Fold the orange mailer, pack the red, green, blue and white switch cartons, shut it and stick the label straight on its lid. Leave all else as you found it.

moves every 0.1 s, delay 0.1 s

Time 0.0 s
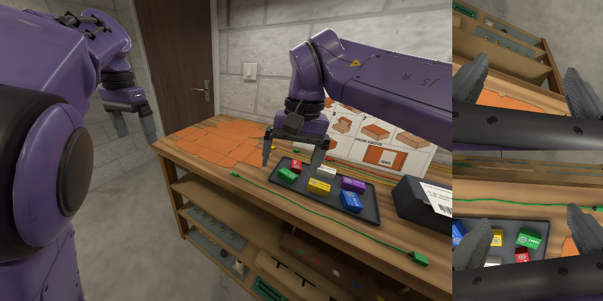C531 R539556321500600500407500536094e581525252 L442546341500600500407500536094e469511264 E521531

hold
R500499500 L500499500
R500495500e500495500 L500495500e500495500
R500489500e500489500 L500489500e500489500
R500483500e501482500 L500483500e500482500
R500477499e500477500 L500477500e500477500
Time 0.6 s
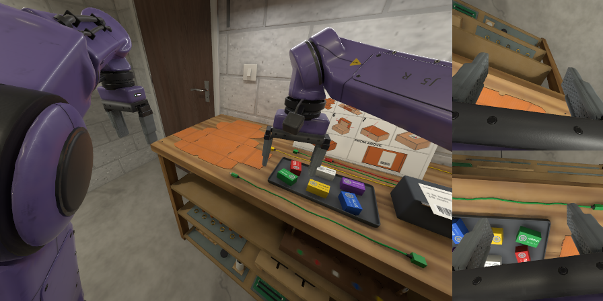C531 R539556321500600500407500536094e581525252 L442546341500600500407500536094e469511263 E521531

R500472499e499473500 L500471500e499474500
R500466500e496471499 L500466500e497472500
R500467500e497471500 L500467499e498472500
R500469500e498472500 L500470499e499472500
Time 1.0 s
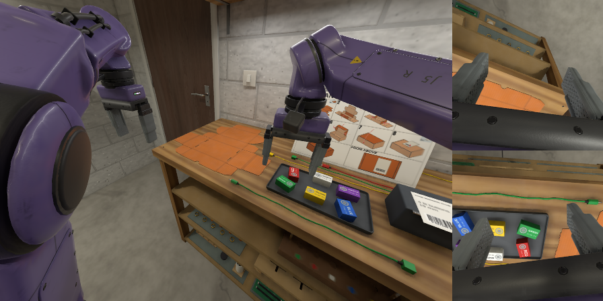C531 R539555321500600500407500536094e580525252 L442545341500600500407500536094e468511264 E521531

R500472500e500472500 L500472500e500473500
R500472500e500472500 L500472500e500473500
R500473500e501473500 L500473500e500473500
R500473500e500473500 L500473500e500473500
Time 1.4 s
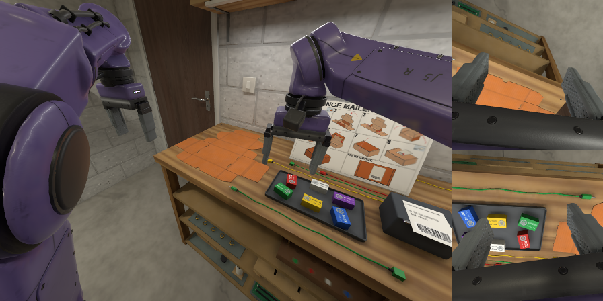C531 R539554321500600500407500536094e580525252 L442545341500600500407500536094e468511264 E521531

R500474500e501473500 L500474500e500473500
R500473500e500472500 L500472500e500473500
R500473500e500472500 L500473500e500472500
R500472500e500472500 L500472500e500472500
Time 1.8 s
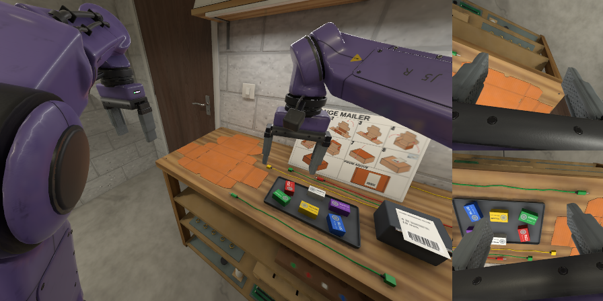C531 R539554321500600500407500536094e580525252 L442545341500600500407500536094e468511264 E521531

R500472500e500472500 L500472500e500472500
R500472500e500472500 L500472500e500472500
R500472500e500472500 L500472500e500472500
R500473500e501472500 L500473500e501472500
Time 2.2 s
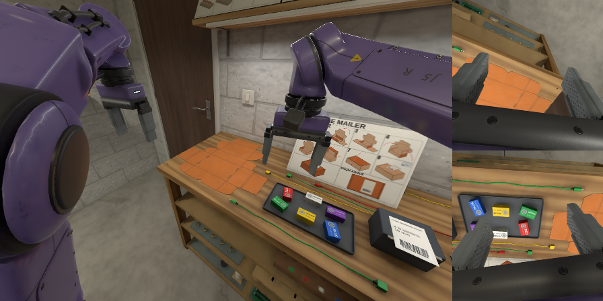C531 R539554321500600500407500536094e580525252 L442545341500600500407500536094e468511264 E521531

R500471500e500472500 L500472500e500472500
R500472500e501472500 L500472500e500472500
R500472500e501472500 L500472499e500472500
R500472500e501472500 L500472499e501472500
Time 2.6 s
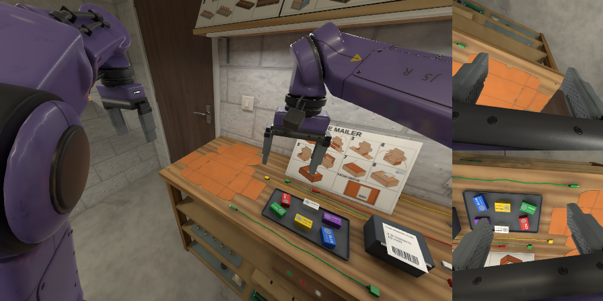C531 R539554321500600500407500536094e580525252 L442545341500600500407500536094e468511264 E521531

R500474500e502472500 L500474500e502472499
R501478500e504473500 L500478500e503473499
R501484500e504480500 L500484500e502479499
R500490499e503488500 L500490500e502487500
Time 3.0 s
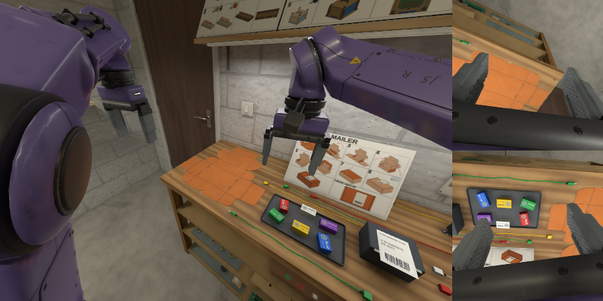C531 R540556321500600500407500536094e581525252 L442546341500600500407500536094e469511264 E521531

Le500495500
R500498500
L500499500
hold
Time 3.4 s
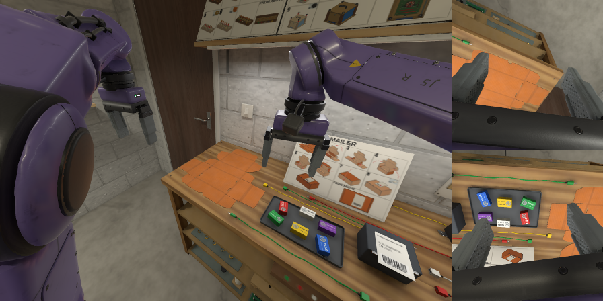C531 R540556321500600500407500536094e582525252 L442547341500600500407500536094e469511264 E521531

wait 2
R500501501501500500500
R502503504502500499500
R505506509504499498500
R508508515506499497500
